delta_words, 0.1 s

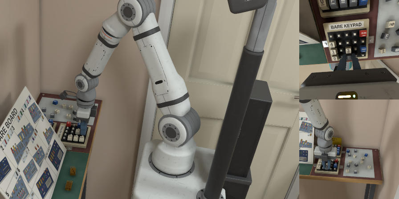R -139 940 1301, 0 100 0, 2 0 100, 17. Base. Camera 977, 7 51 86, 99 -13 0

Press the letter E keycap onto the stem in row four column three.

R down 8 close 17 B500500500
